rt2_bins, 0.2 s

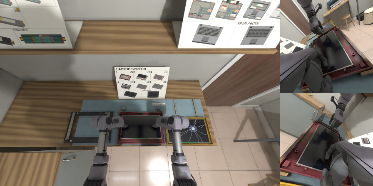R 349 -152 50, -5 -2 -100, 25 97 -3, 17, tips 15 24 109, 23 68 110, 5 44 75, -11 40 66, -27 38 60. L 348 148 50, -5 2 -100, -25 97 3, 17, tips 16 -24 109, 23 -68 110, 5 -44 74, -11 -40 66, -27 -38 60. Base. Head 0 64. Camera 222 -1 917, 43 0 -90, 0 -100 0

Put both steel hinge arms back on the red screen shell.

0 128 128 128 128 128 128 210 128 128 128 128 128 128 128 128 128 128 128 128 128 128 128 128 128 128 128 128 128 210 128 128 128 128 128 128 128 128 128 128 128 128 128 128 128 128 149 128 128 128
